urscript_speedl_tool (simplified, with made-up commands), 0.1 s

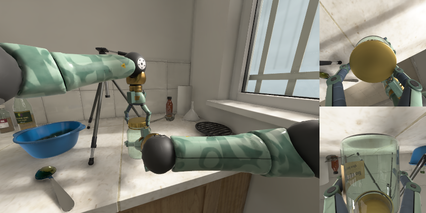R -70 190 323, -40 34 85, -91 -1 -42, 71, tips 0 -44 97, 0 38 97. L -71 127 320, 1 100 -1, 95 -1 -32, 58, tips 0 35 96, 0 -35 97. Camera 1161, 0 23 97, 100 0 0

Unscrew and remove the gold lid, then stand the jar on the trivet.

right: speedl(in_tool([0.000, 0.000, 0.000, 0.00, 0.00, 0.00]), a=5)
right: rq_move(83)
right: set_thumb([0.000, 0.000, 0.000])
right: set_index([0.000, 0.000, 0.000])
left: speedl(in_tool([0.002, 0.004, -0.001, 0.05, 0.06, -1.99]), a=5)
left: rq_move(121)
left: set_thumb([0.000, 0.000, 0.000])
left: set_index([0.000, 0.000, 0.000])
